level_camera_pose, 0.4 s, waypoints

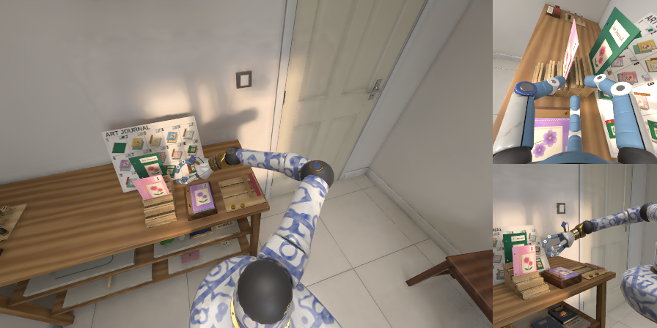R -277 615 553, -92 38 -9, -3 17 99, 34, tips 0 -25 146, 22 13 146, -21 13 147. Base. Camera 1601, 0 70 72, 100 0 0
R431654388408538491497517599034t500500500i500500500m500500500 B500500500

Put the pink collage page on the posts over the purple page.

R422651386405514471470497595034t500501500i501500500
